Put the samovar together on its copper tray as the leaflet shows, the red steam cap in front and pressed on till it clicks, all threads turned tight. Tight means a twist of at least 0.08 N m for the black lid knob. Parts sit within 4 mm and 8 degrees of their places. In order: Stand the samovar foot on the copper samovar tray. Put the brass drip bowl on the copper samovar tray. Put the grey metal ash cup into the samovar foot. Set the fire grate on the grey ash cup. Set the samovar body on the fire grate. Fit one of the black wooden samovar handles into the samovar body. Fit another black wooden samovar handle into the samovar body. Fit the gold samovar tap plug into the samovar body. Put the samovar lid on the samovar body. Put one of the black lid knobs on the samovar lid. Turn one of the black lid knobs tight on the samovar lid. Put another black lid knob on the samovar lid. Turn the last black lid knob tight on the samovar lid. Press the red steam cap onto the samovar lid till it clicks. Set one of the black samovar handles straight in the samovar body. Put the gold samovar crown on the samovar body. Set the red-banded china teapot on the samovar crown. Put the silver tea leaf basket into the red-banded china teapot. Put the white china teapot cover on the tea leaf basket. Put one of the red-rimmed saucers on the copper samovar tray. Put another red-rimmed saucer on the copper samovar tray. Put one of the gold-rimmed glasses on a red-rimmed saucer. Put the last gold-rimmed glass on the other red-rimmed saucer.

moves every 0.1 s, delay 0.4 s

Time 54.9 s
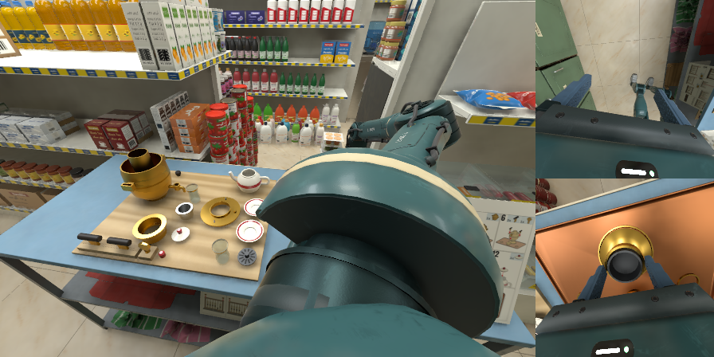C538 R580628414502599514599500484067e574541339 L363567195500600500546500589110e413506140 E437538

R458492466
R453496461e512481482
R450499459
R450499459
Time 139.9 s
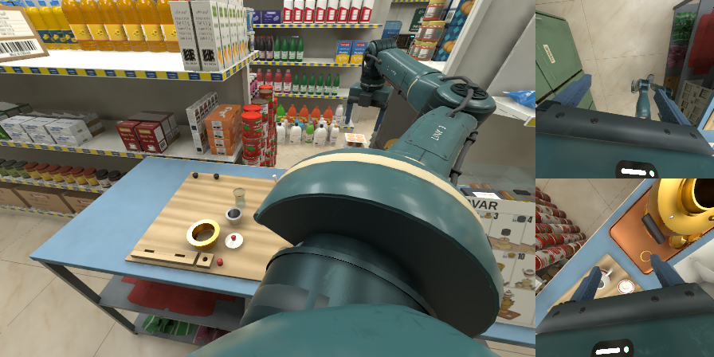C538 R580573414509599511579500439086e581533334 L363566195500600500546500589110e417506139 E437538

B570523501
B568523501
B566522500
B564521500
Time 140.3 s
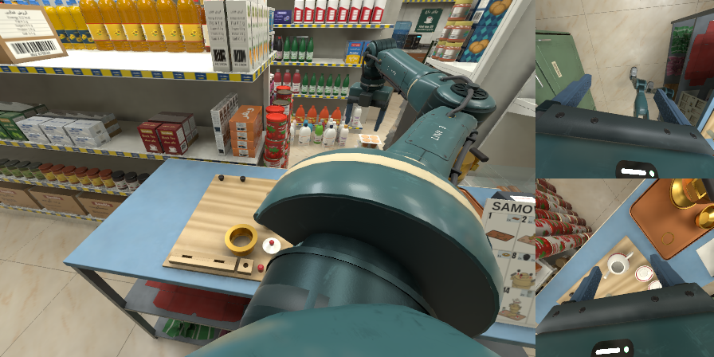C538 R580573414509599511579499439086e581533334 L363567195500600500546500589110e417506139 E437538

B562520500
B557519501
B551517500
B547516500
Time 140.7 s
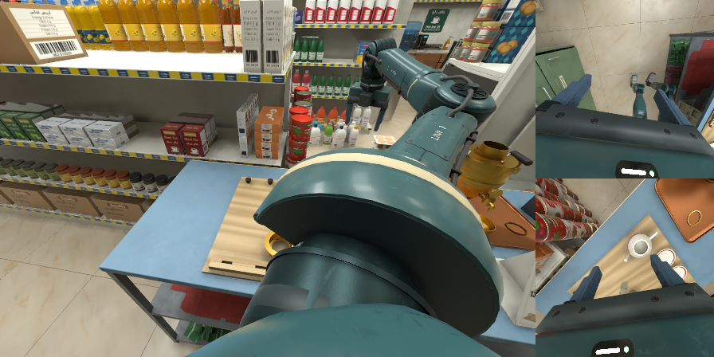C538 R580573414509599511579499438086e581533334 L363567195500600500546500589110e417506140 E437538

B541514500
B535512501
B528509500
B521507500
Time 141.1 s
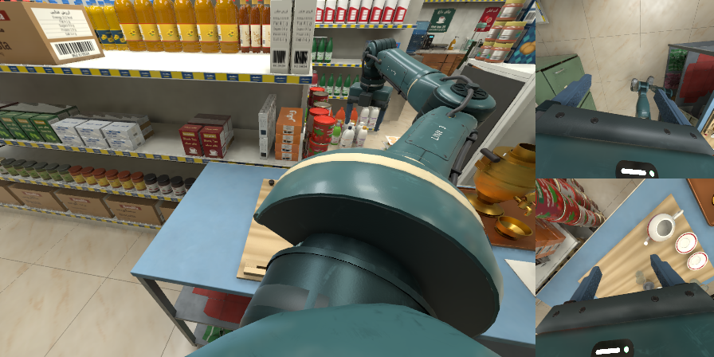C538 R581573414509599511579499438086e580533335 L363567195501600500546500589110e416506140 E437538

B515505500
B508502500
hold
R501500500
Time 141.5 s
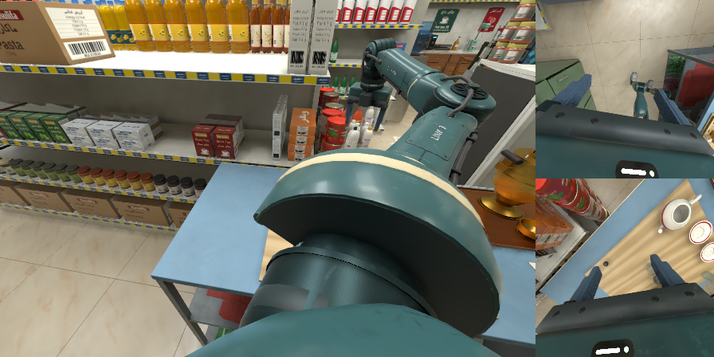C538 R581573414509599511579499438086e579533335 L363567195501600500546500589110e415506140 E437538

hold
hold
hold
hold
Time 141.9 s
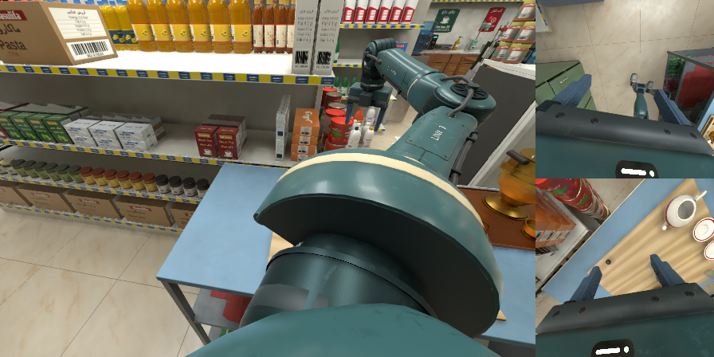C538 R581573414509599511579499438086e577533335 L363567195500600500546500589110e413506140 E437538

R500501500500500500460
R496504501500497500460
R490510501499494500460
R481519502499489501467
